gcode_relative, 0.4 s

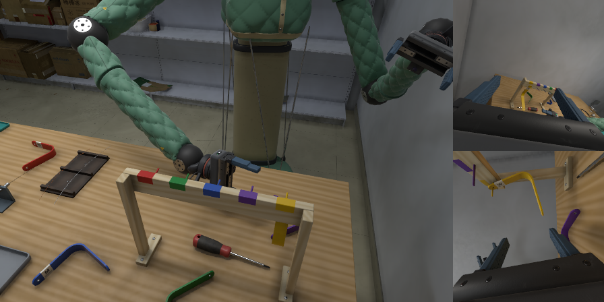R 830 -59 137, 48 88 4, 15 -4 -99, 83. L 764 272 423, 83 -56 -7, -52 -81 28, 110. Camera 1383 -96 673, -79 -4 -61, -5 100 0

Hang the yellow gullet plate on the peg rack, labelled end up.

T1 G91 G1 X-6.5 Y0.3 Z1.8 A0.0 B0.2 C0.1 S110.0
T2 G91 G1 X1.0 Y-0.5 Z-0.6
